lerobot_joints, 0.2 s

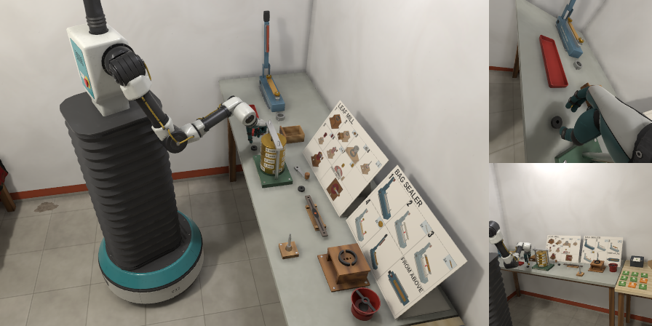R joints 14 10 92 25 -71 -24, 513 -246 71, 1 0 -100, 91 41 1, 38, tips 15 20 125, 24 73 126, 7 73 125, -10 40 66, -21 38 59. Torso joints 429. Base. Camera -392 -1488 1215, 43 63 -65, 82 -57 0
{"j1.pos": 13.8, "j2.pos": 9.8, "j3.pos": 91.6, "j4.pos": 24.7, "j5.pos": -70.9, "j6.pos": -24.5, "grip.pos": 40, "thumb_x.pos": 15.0, "thumb_y.pos": 20.2, "thumb_z.pos": 124.5, "index_x.pos": 23.7, "index_y.pos": 73.3, "index_z.pos": 125.5, "middle_x.pos": 6.5, "middle_y.pos": 73.5, "middle_z.pos": 125.1, "ring_x.pos": -10.0, "ring_y.pos": 40.1, "ring_z.pos": 66.0, "little_x.pos": -21.2, "little_y.pos": 38.5, "little_z.pos": 59.3, "t1.pos": 428.6, "forward.pos": 0.0, "left.pos": 0.0, "turn_left.pos": 0.0}

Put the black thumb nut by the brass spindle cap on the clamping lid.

{"j1.pos": 14.0, "j2.pos": 9.6, "j3.pos": 91.4, "j4.pos": 24.5, "j5.pos": -70.9, "j6.pos": -24.7, "grip.pos": 40, "thumb_x.pos": 14.9, "thumb_y.pos": 19.9, "thumb_z.pos": 124.5, "index_x.pos": 23.7, "index_y.pos": 73.6, "index_z.pos": 125.5, "middle_x.pos": 6.5, "middle_y.pos": 73.5, "middle_z.pos": 125.1, "ring_x.pos": -10.1, "ring_y.pos": 40.2, "ring_z.pos": 65.9, "little_x.pos": -21.0, "little_y.pos": 38.5, "little_z.pos": 59.4, "t1.pos": 428.6, "forward.pos": 0.2, "left.pos": 0.0, "turn_left.pos": 0.0}
